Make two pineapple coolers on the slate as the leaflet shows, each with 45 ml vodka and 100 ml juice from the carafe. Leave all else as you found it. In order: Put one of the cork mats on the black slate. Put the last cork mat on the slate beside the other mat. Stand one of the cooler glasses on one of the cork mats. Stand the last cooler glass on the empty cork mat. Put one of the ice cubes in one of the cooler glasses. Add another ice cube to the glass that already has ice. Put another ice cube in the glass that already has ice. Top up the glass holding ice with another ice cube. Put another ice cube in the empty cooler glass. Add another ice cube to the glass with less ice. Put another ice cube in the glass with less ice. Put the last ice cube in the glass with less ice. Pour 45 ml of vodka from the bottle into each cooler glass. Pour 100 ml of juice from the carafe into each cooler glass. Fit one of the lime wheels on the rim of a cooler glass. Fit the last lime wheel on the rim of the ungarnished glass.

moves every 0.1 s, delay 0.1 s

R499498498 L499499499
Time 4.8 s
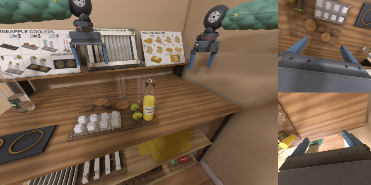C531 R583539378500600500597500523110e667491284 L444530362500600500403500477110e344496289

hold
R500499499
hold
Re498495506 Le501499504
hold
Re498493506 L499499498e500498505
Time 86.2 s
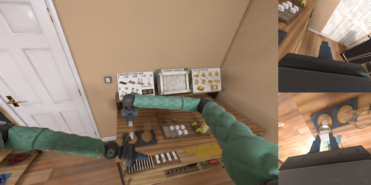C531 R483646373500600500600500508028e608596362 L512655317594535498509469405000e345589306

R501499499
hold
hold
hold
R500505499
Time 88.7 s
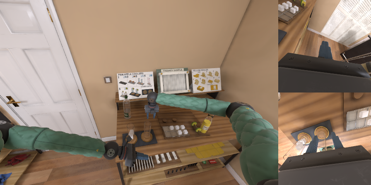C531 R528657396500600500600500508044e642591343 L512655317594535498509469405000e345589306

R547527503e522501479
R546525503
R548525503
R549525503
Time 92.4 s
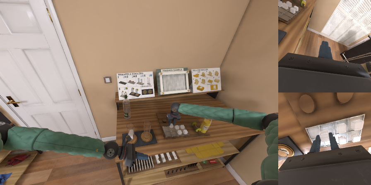C531 R575683401500600500600500508028e664588319 L512654317594535498509469405000e343590305

R450475496
R449476496
R450474496
R453473495e472504528
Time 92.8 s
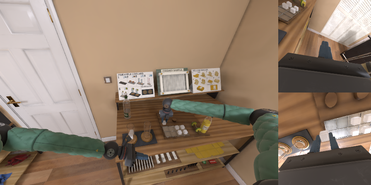C531 R555672400500600500600500508028e657590329 L512655317594535498509469405000e344591305

R453471494e471501529
R454470495
R453469495
R454468495
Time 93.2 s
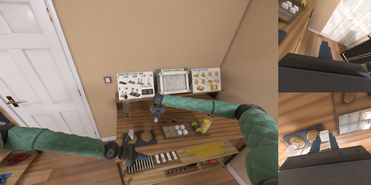C531 R535660398500600500600500508028e646590339 L512655317594535498509469405000e344590306

R454470492
R453472488e463499527
R454479483e463500525
R452483477e460503524
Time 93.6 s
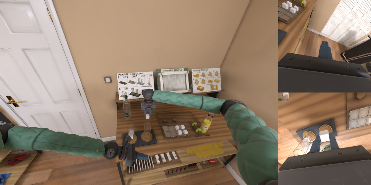C531 R515648395500600500600500508028e633590350 L512655317594535498509469405000e344590306

R454492472e462508520
R455497469e462510518
R459502467
R465504468
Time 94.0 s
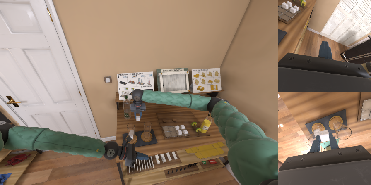C531 R495644384500600500600500508028e618592358 L512655317594535498509469405000e345589306

R474504476
R484503484
R493501492
hold
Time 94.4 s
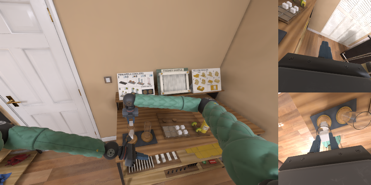C531 R483646373500600500600500508028e609596362 L513655317594534498509469405000e345589306

hold
hold
hold
hold
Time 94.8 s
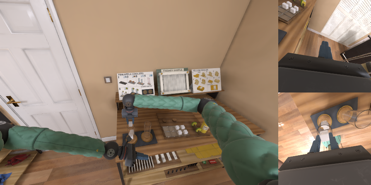C531 R483646373500600500600500508028e608596362 L512655317594535498509469405000e345589306

R501499498
hold
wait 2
R500505499
R500511499
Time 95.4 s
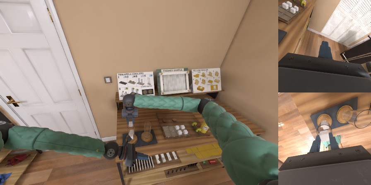C531 R483646373500600500600500508028e608596362 L512655317594535498509469405000e345589306

R500513499
R500512499500500500510
R500508498500500500508
hold
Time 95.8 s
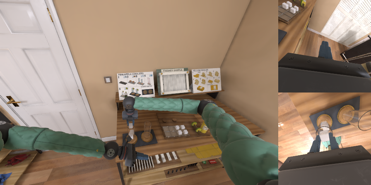C531 R483652373500600500600500508028e608599361 L512655317594535498509469405000e345589306

hold
R501497499
R502492498
R507487496500500500508e503492501
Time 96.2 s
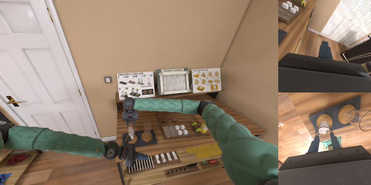C531 R483652373500600500600500508036e609599361 L512655317594535498509469405000e345589306

R523490490
R540496484 L503498497
R549500481
R552502481
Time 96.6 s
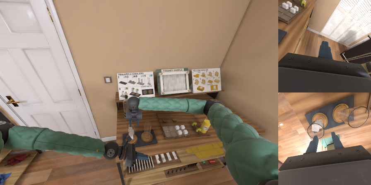C531 R493649369500600500600500508044e619596357 L513655316594534498509469405000e346589306

R552506486e546493472
R553510492e547491469
R552513498e543492468
R551516503e539491468
